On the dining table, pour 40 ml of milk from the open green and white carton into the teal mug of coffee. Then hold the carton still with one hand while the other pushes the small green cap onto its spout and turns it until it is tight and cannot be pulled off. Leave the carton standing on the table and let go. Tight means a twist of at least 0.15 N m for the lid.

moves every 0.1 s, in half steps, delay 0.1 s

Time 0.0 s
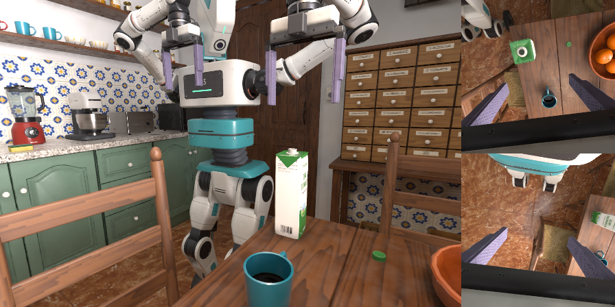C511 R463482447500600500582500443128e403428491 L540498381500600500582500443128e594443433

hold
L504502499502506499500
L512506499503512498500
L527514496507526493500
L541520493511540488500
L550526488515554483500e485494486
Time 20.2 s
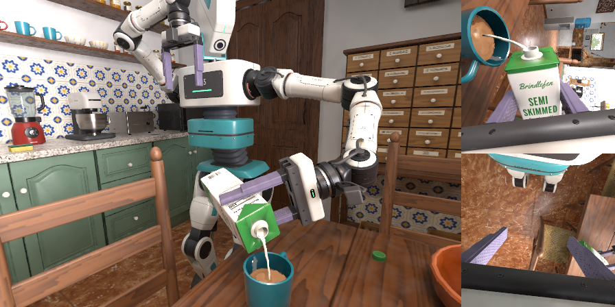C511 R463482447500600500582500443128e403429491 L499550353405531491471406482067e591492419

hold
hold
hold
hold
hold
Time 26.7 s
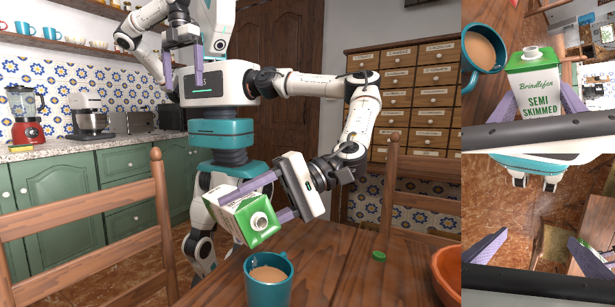C511 R463482447500600500582500443128e403429491 L499552353409538483461408504067e593488421

R514508500505510497500 L502498499491500497500
R526516499509518492500 L503498498481500494500
R536524499514524488500 L503498498474500491500
R547532497516532484500 L502494496469500487500
R555536496518538480500 L503490498464500483500
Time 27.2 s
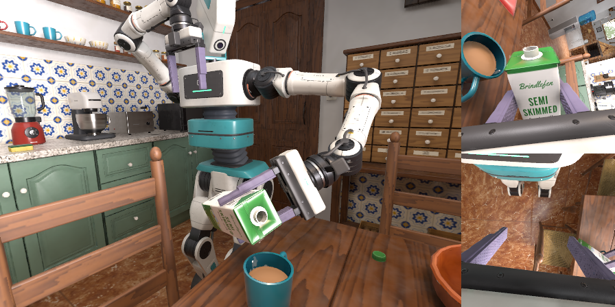C511 R468486447506600506574500433128e405431488 L499552352411540476456412517067e595486422

R557542495517538479500 L505482504461504486500
R556544490514538478500 L507474514462512487500
R557546487512540475500e487530485 L511464524462520487500
R556548486511540473500e480532489 L518454534462526490500
R555550484511540473500e477536492 L523452545463532492500
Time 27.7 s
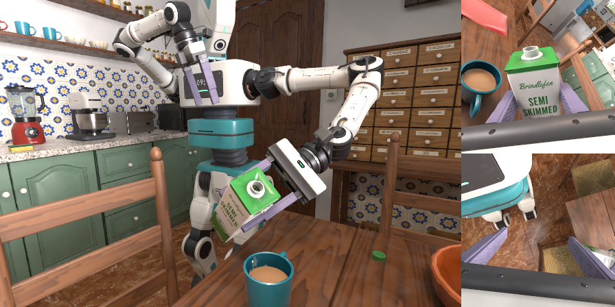C511 R483497444530594515545500411128e405438482 L501547354415541467447432551067e598478425

R552552481508540473500 L525452551462536495500
R550552478505538472500 L528456558462540497500e516466530
R547554477502538472500 L530460562463540499500
R546554475501540473500 L533466565465540502500
R543554470498540472500 L535472568465540505500
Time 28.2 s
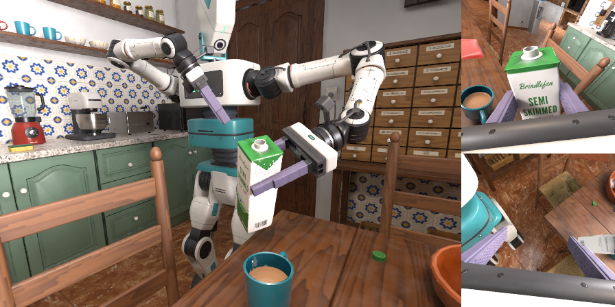C511 R498511439556583505510500400128e399449479 L508535368409536482467461586067e602466433

R542552469495540472500 L536478570467542508500
R539552468495540472500 L536484570468544510500
R534548469493538473500 L537494571472544509500
R533546470492538474500 L536502570478546510500
R528546471489536474500e600432482 L536512570484550509500
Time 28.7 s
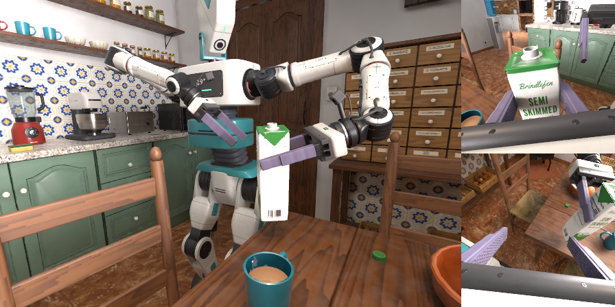C511 R509526430572566479472500404128e399453478 L518530387404528508505489599067e604464436

R524546464486534473500e606466473 L537524567490552507500
R516546457483530473500e563534464 L534540559495548503500
R516546457481524472500e509596460 L527554549498544501500
R516542460482514474500e476628468 L518558536500534500500
R513538466484506477500e467634484 L511556524500522500500
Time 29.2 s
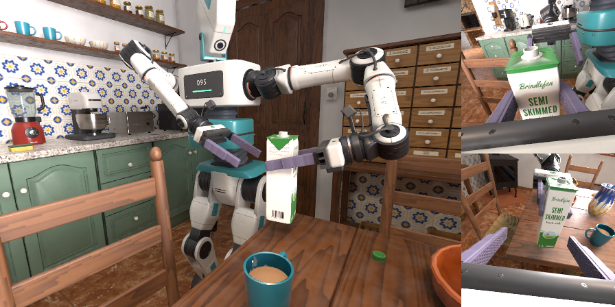C511 R516539421577541451446500416128e416455470 L528537403415525546548500588067e601474429

R510528476489504484500e467608498 L507544514500512500500
R504518485492502491500e476574504 L505528507e495514493
R502508492495500496500 L501514502
L500506500499500498537
hold
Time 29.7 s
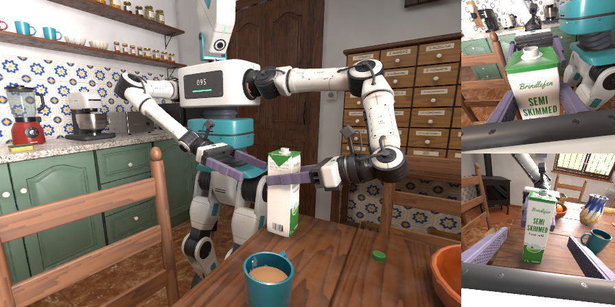C511 R518545415579526445443500418128e409479468 L530547407420525555557500582067e598481425

hold
hold
hold
hold
hold
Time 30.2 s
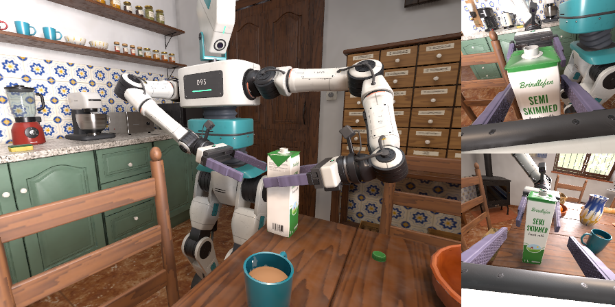C511 R518546415579526445443500418128e409480468 L529548407421525555557500582103e598481425

hold
hold
hold
Re492504503 L508496494497500495500
R503500498 L520492486494500492500
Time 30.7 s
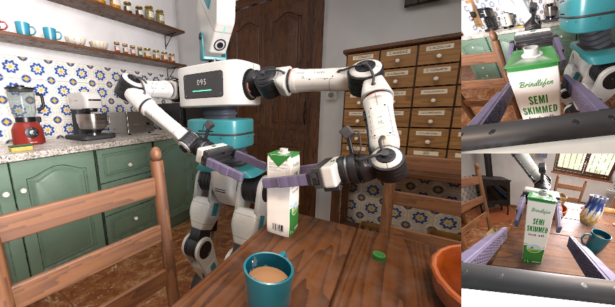C511 R518545415579526445443500418128e409479468 L529548407421525555557500582104e598481425

R510502493e498516501 L538484474490498485500
R523502487502500499492e504524499 L552478462486498480500
R534504479e513536498 L561476455483492473500
R543506470e520546498 L565476450482482466500
R546508468e526550499 L566484447480466460500
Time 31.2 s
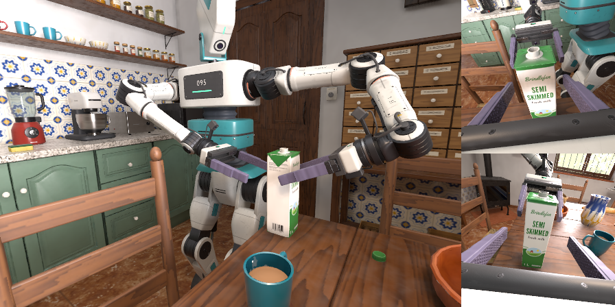C511 R522546412579526445443501418128e410485468 L540543399425544549554500584104e601474429

R544508469e533550499 L562498445480454458500
R541504474500500500492e537536497 L565514446484444453500
R531504478e531520496 L561524448490442454500
R517502486498502501492e516524501 L539518468494464470500
Re497532509 L514506488498488489500
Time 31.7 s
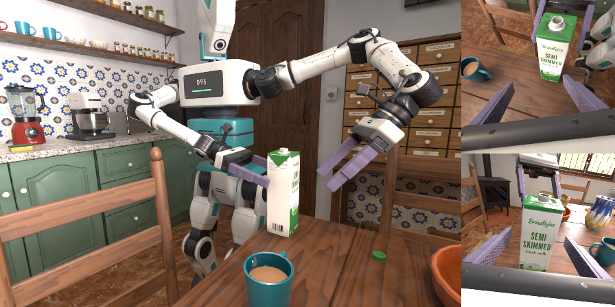C511 R534548404580526445443501418112e418496468 L558544384438578510513498599104e604454443

R499500498500500500500e492536513
Re490532514 L500500500498500501500
Re492530513
Re495530513 L500500500500500500492
R504500499500500500497 L518516487501484487500
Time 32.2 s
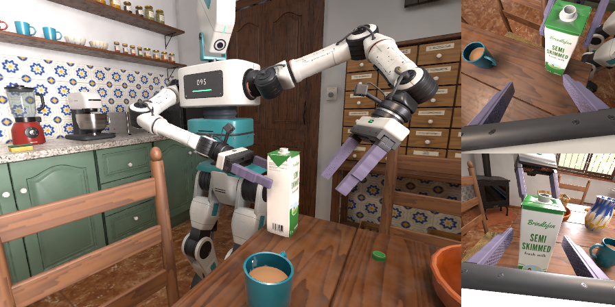C511 R534548403579526445443500418104e417505471 L560545383441580505508500600104e604453444

R508500494 L548540467502456464500
R508502494 L565556457506440452500
R503502498500500500492 L565562457510438452492
R502500499 L560566463514438454500
R502500499500500500492 L553568471518438459492e454502427
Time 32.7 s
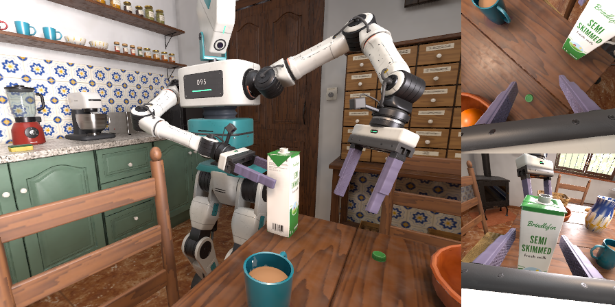C511 R536548403579526445443500418093e418507472 L571556375469595492469498595087e599446439

L546564478518438466500e475534439
R500500500500500500492 L535556483515440475492e487546453
L525544490511448485500
R498500501500500500492 L514532495504464492492
L505518497501478497500
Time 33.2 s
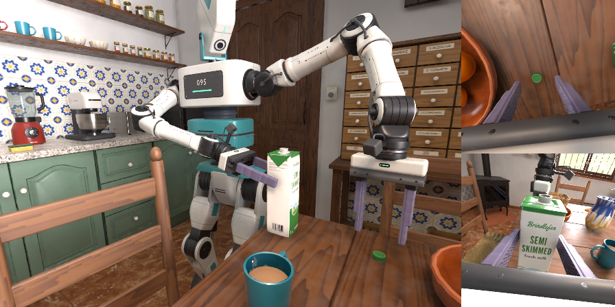C511 R536548403579526445443500418077e418507471 L582572369499600500424499565071e592453424

R500500500500500500492 L502506499499490498492
hold
L500500500500500500497
hold
R500500500500500500492
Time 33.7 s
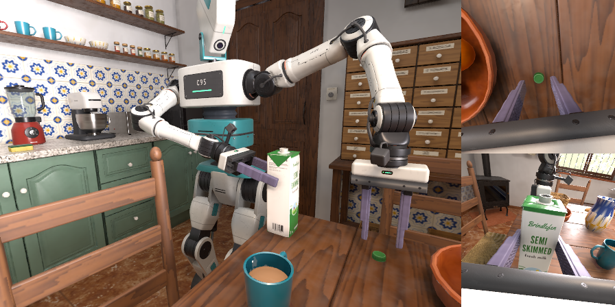C511 R536548403579526445443500418067e418507471 L583574369500600500417501556052e591455423

L500504500500500500495
L500512500
L500524500
L498534501
L497536499
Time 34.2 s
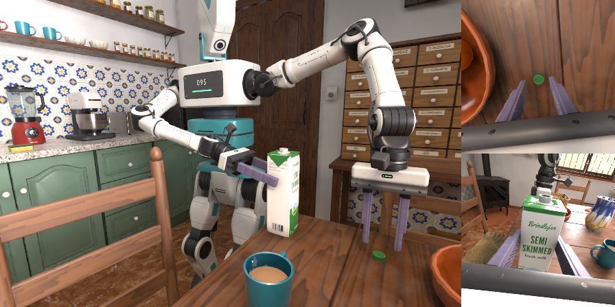C511 R536548403579526445443500418067e418507471 L583577369500600500417500556047e592457422

L498530501
L500520500
L499512498
hold
hold
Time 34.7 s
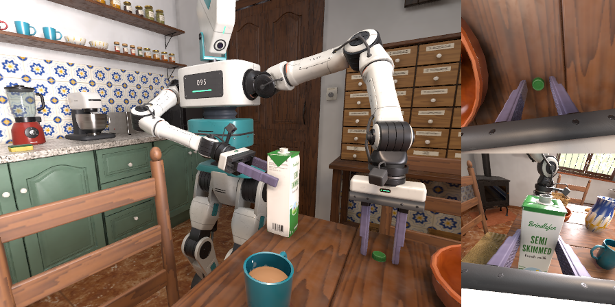C511 R536548403579526445443500418067e418507471 L583584369500600500417500556047e593464421

L500500500500502500495
hold
hold
hold
hold
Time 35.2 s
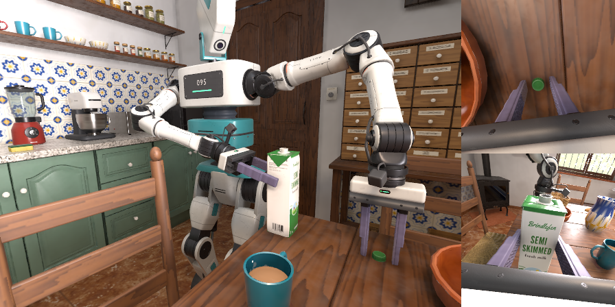C511 R536548403579526445443500418067e418507471 L583584369500600500418500557047e593464421

L500500500500500500495
hold
L500500500500500500495
hold
L500500500500500500495
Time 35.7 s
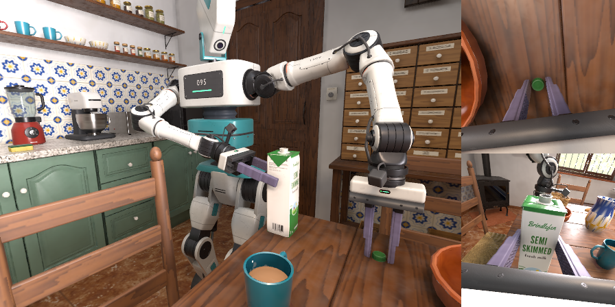C511 R536548403579526445443500418067e418507471 L583584369500600500418500557032e593464421

hold
L500500500500500500495
hold
hold
hold
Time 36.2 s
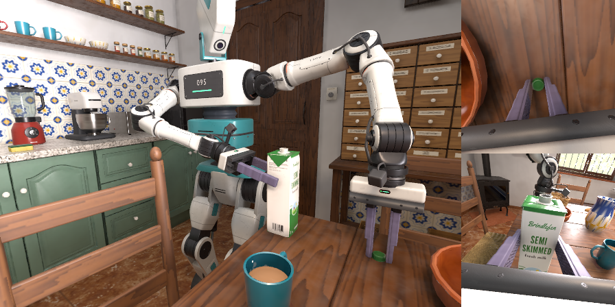C511 R536548403579526445443500418067e418507471 L583584369500600500418500557026e593464421

L500500500500500500495
hold
hold
L500484500500498500500
L500466500
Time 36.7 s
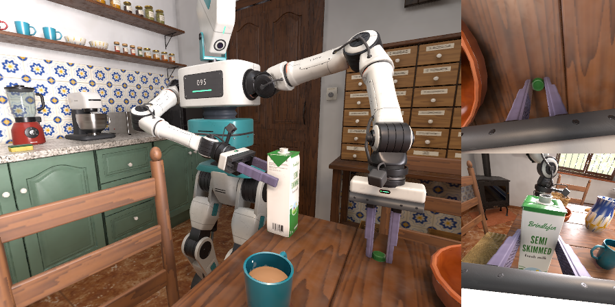C511 R536548403579526445443500418067e418507471 L583584369500600500418500557026e593464421

L500440500500492500500
L498418501501484502500
L497396502501474502500
L495384503502462499500
L492378506502452499500
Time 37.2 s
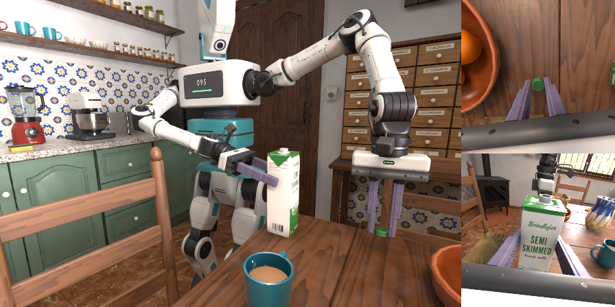C511 R536548403579526445443500418067e418507471 L582566369500600499411500547026e590448425

L485378510503444501500
L475382517501434502500
L465390524501428502500
L454402532501424502500e476442553
L442416540501420502500e497462558
